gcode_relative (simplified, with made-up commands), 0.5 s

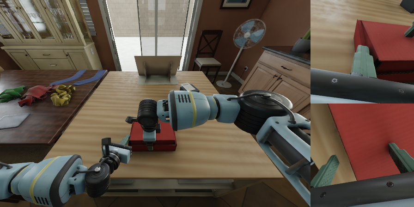R 469 22 97, 13 -1 -99, 99 1 13, 95. L 475 138 84, 91 -20 -37, -22 -98 0, 0. Base. Head 0 42. Camera 202 0 560, 74 0 -67, 0 -100 0

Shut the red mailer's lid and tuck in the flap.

T1 G91 G1 X-15.7 Y-0.9 Z-14.8 A0.2 B8.7 C0.2 S95.0
